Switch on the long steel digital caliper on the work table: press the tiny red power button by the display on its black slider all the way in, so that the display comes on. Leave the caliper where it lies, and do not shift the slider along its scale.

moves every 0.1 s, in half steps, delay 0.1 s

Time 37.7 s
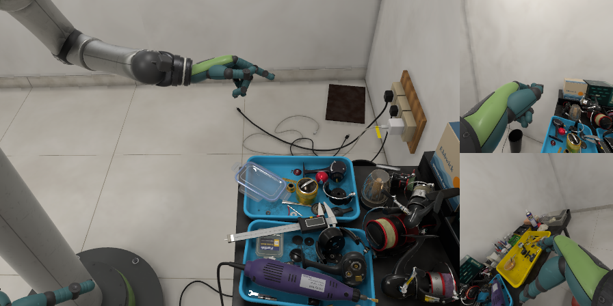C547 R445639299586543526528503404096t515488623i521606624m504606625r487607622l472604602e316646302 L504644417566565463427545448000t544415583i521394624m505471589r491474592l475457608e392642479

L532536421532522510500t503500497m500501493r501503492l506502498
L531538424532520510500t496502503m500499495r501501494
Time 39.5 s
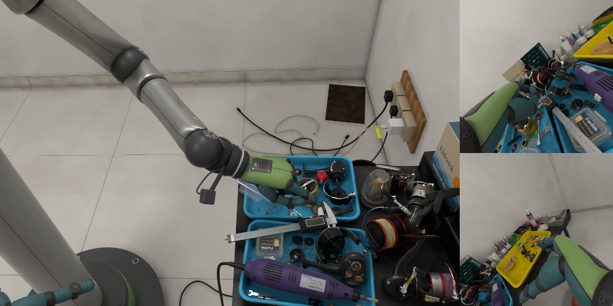C547 R445639299586543526528503404096t515488623i521606624m504606625r487607622l472604602e316645302 L521678374541591494410541515000t536417587i521394624m505461565r491470566l484468595e431642453

L500510502r500497497l502500497
L501526504r500497497l502500497
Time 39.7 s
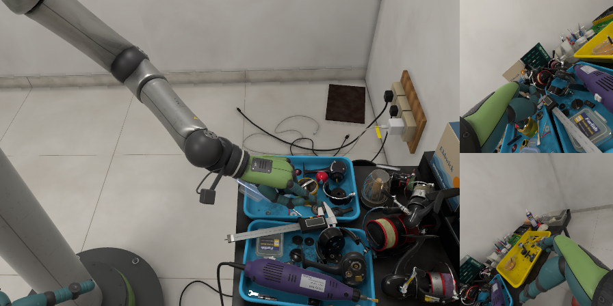C547 R445639299586543526528503404096t515488623i521606624m504606625r487607622l472604602e316645302 L521679375541591494410541515000t536417587i521394624m505460564r491468564l485469593e431642453

L501536504r500497497l502501497
L502536504r499497497l502501497
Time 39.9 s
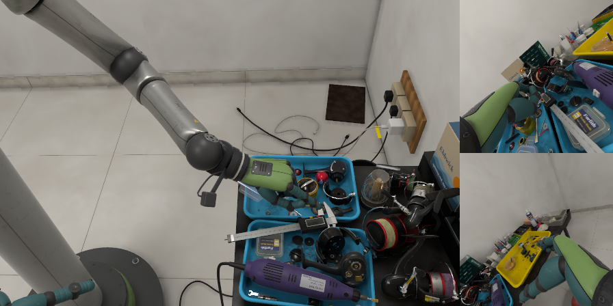C547 R445639299586543526528503404096t515488623i521606624m504606625r487607622l472604602e316645302 L521683375541591493410541515000t536417587i521394624m505460564r491466562l486470591e430642452

L501534504r499497497l501501497
L500532502l501500497
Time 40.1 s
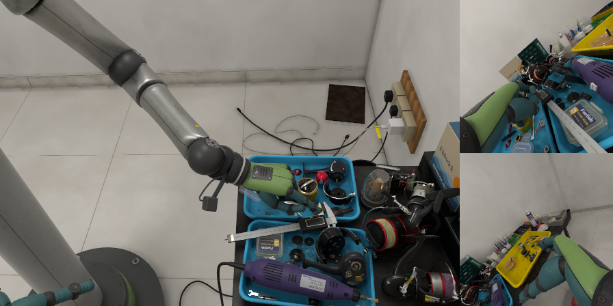C547 R445639299586543526528503404096t515488623i521606624m504606625r487607622l472604602e316645302 L522687375541591494410541515000t536417587i521394624m505460564r490464560l487470589e429643452

L500522500l501500497
L500510500l501500497
